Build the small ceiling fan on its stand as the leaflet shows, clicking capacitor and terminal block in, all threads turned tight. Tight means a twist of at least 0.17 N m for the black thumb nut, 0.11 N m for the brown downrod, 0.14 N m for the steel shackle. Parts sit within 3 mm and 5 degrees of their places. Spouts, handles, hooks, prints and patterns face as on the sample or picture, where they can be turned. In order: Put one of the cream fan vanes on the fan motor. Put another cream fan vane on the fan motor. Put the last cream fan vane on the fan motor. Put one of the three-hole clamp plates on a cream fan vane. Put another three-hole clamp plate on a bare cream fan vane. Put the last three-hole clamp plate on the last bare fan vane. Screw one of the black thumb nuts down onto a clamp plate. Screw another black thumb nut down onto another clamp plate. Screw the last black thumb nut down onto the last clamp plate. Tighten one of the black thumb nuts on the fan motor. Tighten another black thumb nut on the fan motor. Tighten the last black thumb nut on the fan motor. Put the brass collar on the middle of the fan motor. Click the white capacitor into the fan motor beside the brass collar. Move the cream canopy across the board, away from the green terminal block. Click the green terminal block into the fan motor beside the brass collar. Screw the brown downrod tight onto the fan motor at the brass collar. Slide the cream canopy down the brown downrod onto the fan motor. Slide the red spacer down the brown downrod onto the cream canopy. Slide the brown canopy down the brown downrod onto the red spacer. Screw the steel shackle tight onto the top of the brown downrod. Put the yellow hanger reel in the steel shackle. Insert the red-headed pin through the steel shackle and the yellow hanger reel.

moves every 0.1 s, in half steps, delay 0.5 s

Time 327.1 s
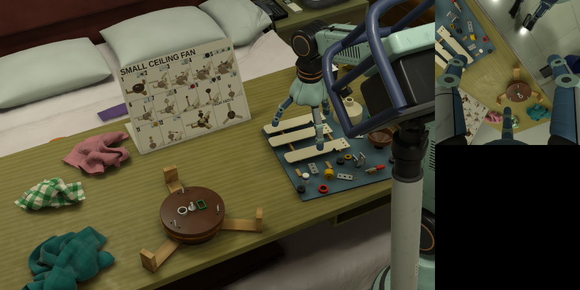C540 R542728537500600500431500427142t500418647i571541647m429541647e600652475

hold
B502500495
B506500482
B512500465
B517500450
B521499439
B522499434
B522499434
B521499438
B518500447
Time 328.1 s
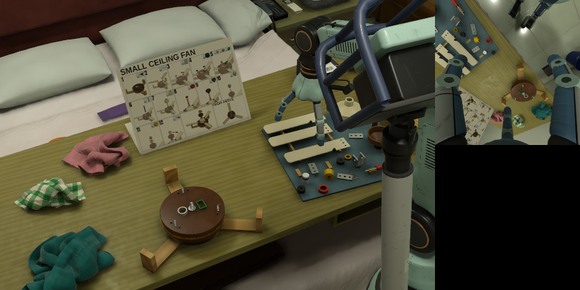C540 R545728545499600500425500434142t500418647i571541647m429541647e597652478

B513500461
B507500478
hold
hold
hold
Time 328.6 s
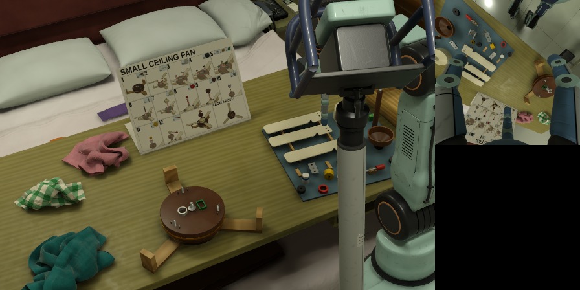C540 R556728566499600500412500453142t500418647i571541647m429541647e590652488

hold
hold
hold
hold
hold
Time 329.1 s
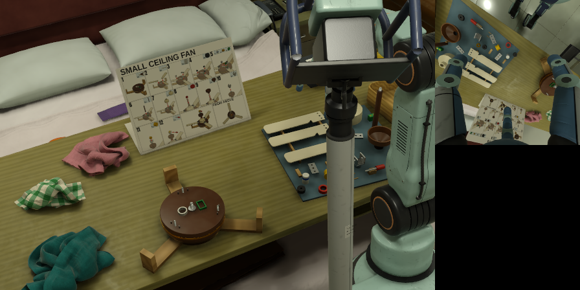C540 R558728568500600500410500457142t500418647i571541647m429541647e590652489

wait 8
R499508508501532498500t500511500i491495500m509495500
R497518518499564497500t500512500i490494500m510494500
R498526527499574497500t500511500i491495500m509495500
R497534535501576496500t500507499i491495499m509495499
R495542543501576496500t500506500i491495500m509495500
R495550550503574497500t500505500i491495500m509495500
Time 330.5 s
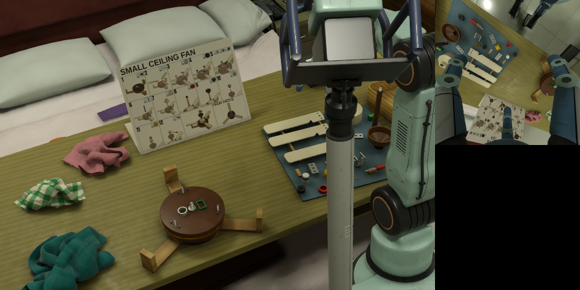C540 R558729569500600501406500466142t500420647i569540647m431540647e589652490

R495556556504574495500t500506500i490494500m510494500
R493558560504576495500t500507500i490494500m510494500
R493558560503576497500t500508500i490494500m510494500
R495560561505576498500t500508500i490494499m510494499
R495560561506576496500t500508500i490494495m510494495
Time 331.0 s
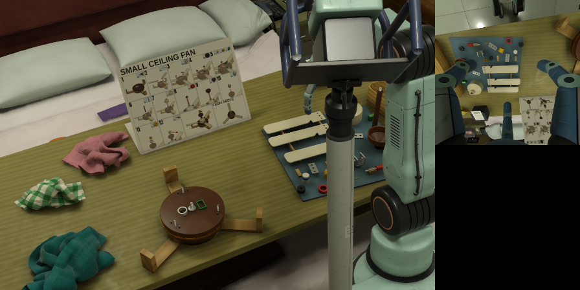C540 R557739579503600500406503534110t500435647i553531647m447531647e585654502

R495558561506574496500t500508500i491495493m509495493
R493558560506574496500t500508500
R493560560509574495500t500511495
R493560560509576495500
R494558558508574497500t500508499i491495496m509495496
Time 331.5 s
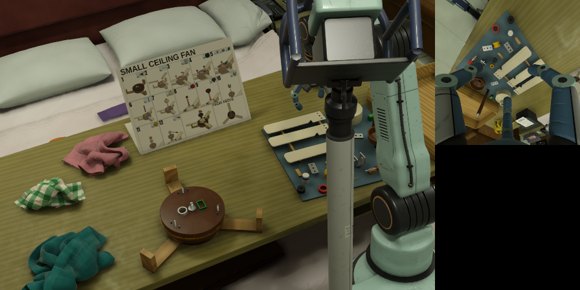C540 R555755595507600499452504588079t500447647i538522645m462522645e578661521

R495560561509574495500t500501499i500500499m500500499
R495560561509576495500t500505498i497498499m503498499
R493560560510576496500t500511495i492495498m508495498
R495558561510574496500t500501497i502501501m498501501
R496558559510574496500i505503501m495503501
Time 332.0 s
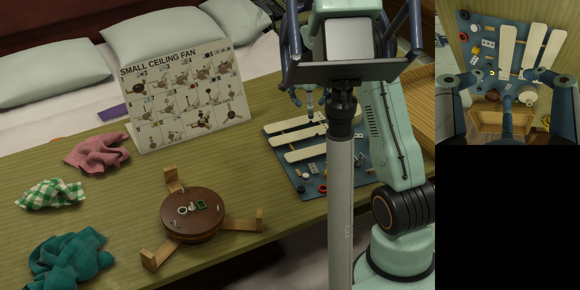C540 R553771612510599498520500598059t500460643i531518639m469518639e573673539

R495556556513574494500
R494554553513576494500
R493548549513574494500
R495542543513574494500
R496536537513572494500
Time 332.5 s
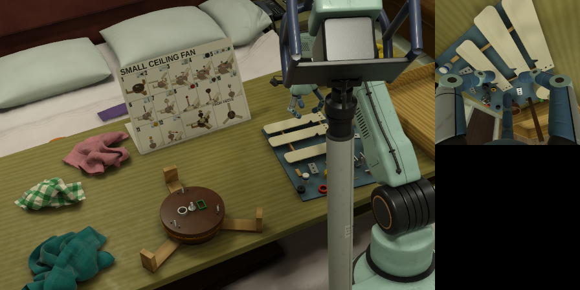C540 R551787628513599497579491561052t500465640i529516639m471516639e568691555

R497530529513574494500
R497526525515574495500
R497518518515568495500
R499512513513560494500
R500506506508540497500
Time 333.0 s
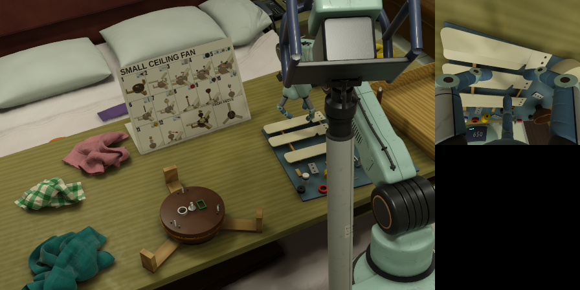C540 R550799641517599497598483495059t500463640i533519639m467519639e565710565

R499504502503518499500
R500502500501508498500
hold
R499500502
hold
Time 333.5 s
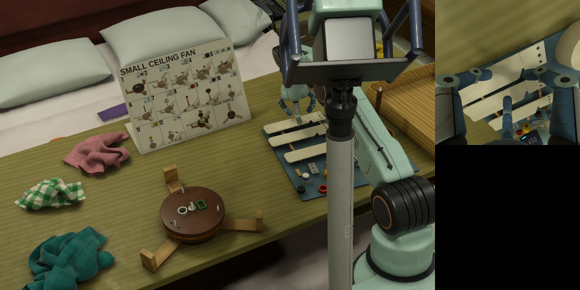C540 R549803646519598498578483440059t500463640i533519639m467519639e564720568

hold
hold
R500506504501500503500
R500514506
R500520504499500502500
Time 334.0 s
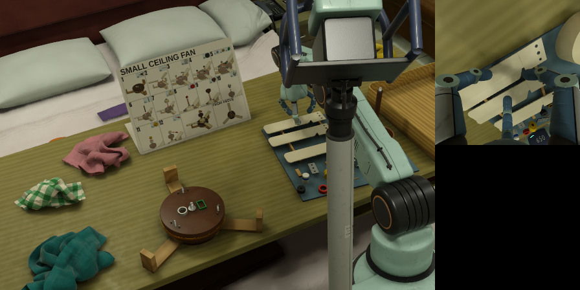C540 R549804646520598497576483438059t500463640i533519639m467519639e564721568

R499520502
R500518500
R500512500
hold
hold
hold
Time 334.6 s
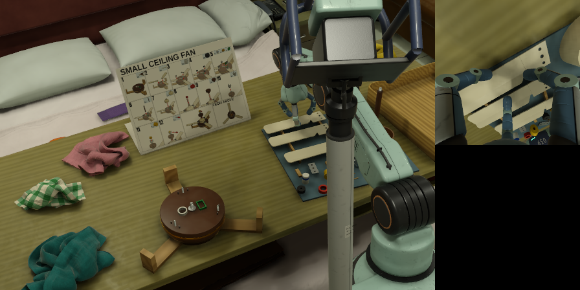C540 R549807647519598497576483438059t500463640i533519639m467519639e564724569

Rt500501498i495497494
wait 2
Rt500501500i500500501m502499500
Rt500504499i498499501m506496498
Rt500505499i497498500m507496498
Rt500505498i496498498
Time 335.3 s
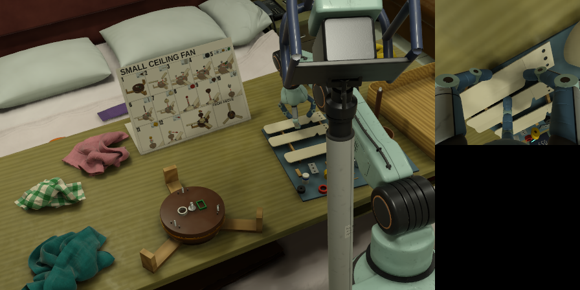C540 R549809647519598497576484438057t500463639i530517636m467519639e564725570

Rm505496497
Rt500505496i497498497m506495496
Rm505495496
Rm504495496
R498490499
R498470499t500506497m505494496
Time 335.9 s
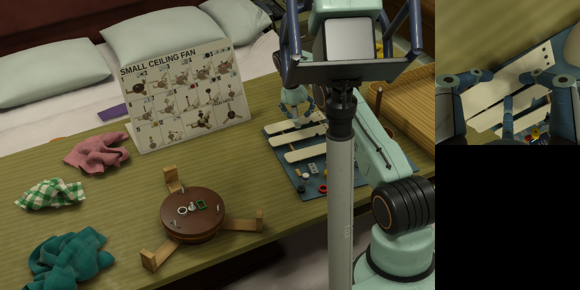C540 R549809647519598497576484438050t500465637i525514633m471519638e564725570

R490460481500484500500
R476466447500458500500
R463474416500442500500
R456480396499438502500
R454486389497438501500
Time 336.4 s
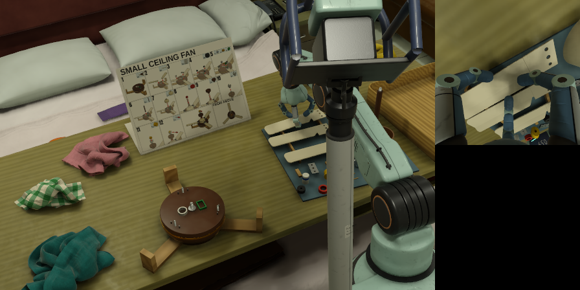C540 R549806647519598497576484438048t500465635i523513631m472519635e564724569

R455488387498438499500
R453488386498436499500
R451488385496436500500
R451490385496438500500
R452490388497438501500
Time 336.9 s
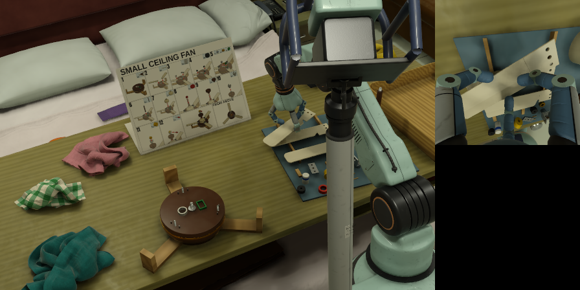C540 R540800625517598507597484482047t500466635i523513631m472520635e560694554

R454488389498438499500
R453488386496438499500
R452488388496438499500t500506497i499499499
R453490391497438501500
R452490390497438501500
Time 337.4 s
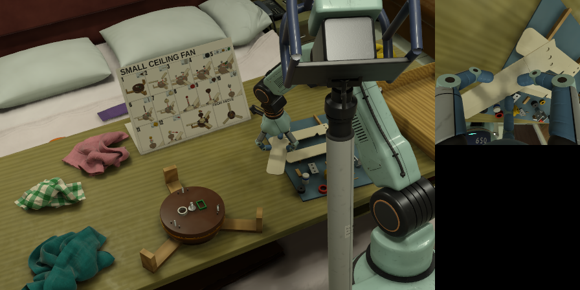C540 R527797594511598515590484540047t500466635i523513631m472520635e558676535

R452488388496438499500
R453488391496438499500
R458490401498438499500
R463492416498438499500
R468494429498438499500
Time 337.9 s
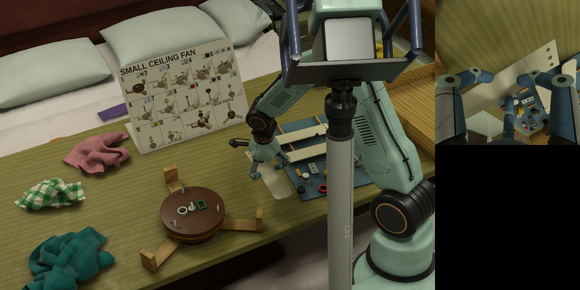C540 R514794564501598519552483584047t500466634i522512630m472520635e558667519

R476496447496440499500
R484498465496444499500
R490498481497456501500
R497498490499476502500
R500500496500490500500
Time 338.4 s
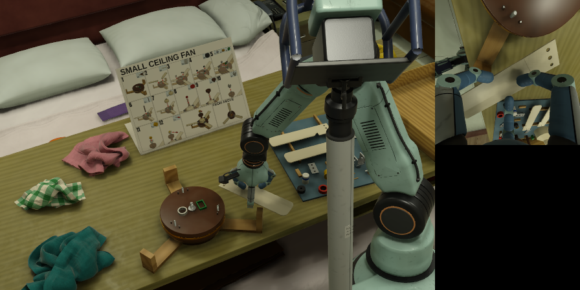C540 R504791538492598517496483598047t500466634i522512630m472520635e559662509

hold
hold
R500498500498500499500
R500498500
hold
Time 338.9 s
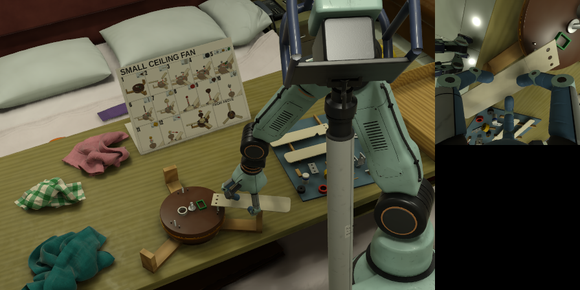C540 R501791532487598512464484592047t500466634i522512630m472520635e560662508

hold
R501504498503500499500
R501506496505500498500
R500506494506500496500
R502506494506500496500
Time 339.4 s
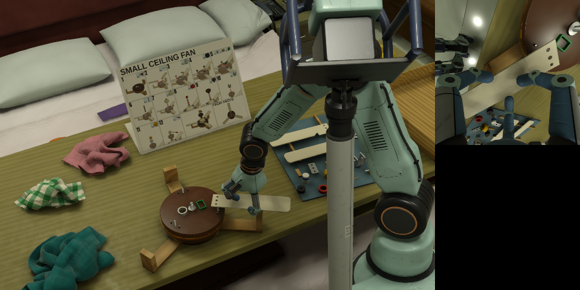C540 R501791532488599511463485592047t500466634i522512630m472520635e560662508

R501508496503500497500
R501510498
R500508500
R500508500
R500508500
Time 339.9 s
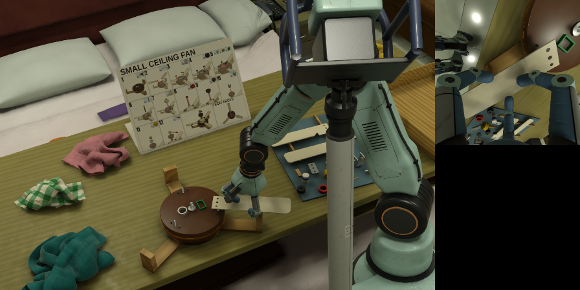C540 R502792532490598515463482591047t500466634i522512630m472520635e558662507

R500510500
R500510500
R500510500
R500510500
R502510501
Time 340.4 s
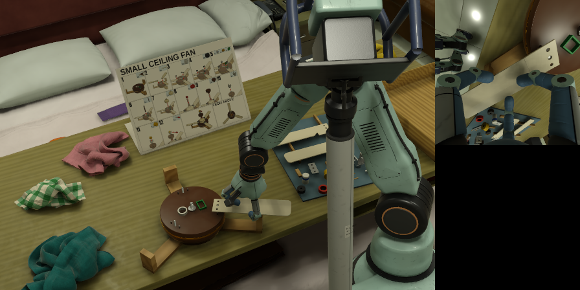C540 R502795531491598516463482591047t500466634i522512630m472520635e556663508

R500510500
R500508500
R500506500
hold
hold
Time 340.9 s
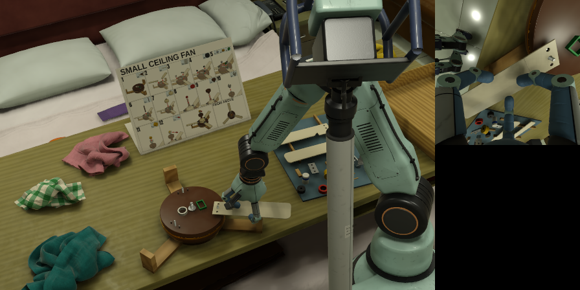C540 R502798531491598516463482591047t500466634i522512630m472520635e554664509

R500500500
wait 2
Ri499500501
Rt500504500i502502503m503495499
Rt500500504i507505507m499497502
Rt500497505i511506509m496499505
Rt500494506i509505507m495499505
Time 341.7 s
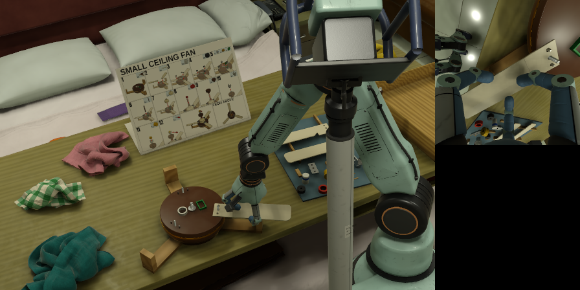C540 R502799531491598516463482591047t500466634i522512631m472520635e553665509

Rt500493504m495499504
Rt500497500m496498502
Rm498498501
Rt500502499i501501500m500499500
hold
Rt500501501i501501500m501499499
Rm502499499
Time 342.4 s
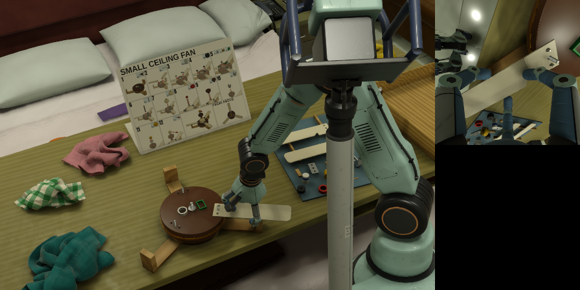C540 R502799531491598516463482591062t500460640i532518640m466520641e553665509

Rt500501500
R500498500
R500480500
R502460505500504500500t500501500m502499499
R516450530497524501500m501500499
R530452559493548501500
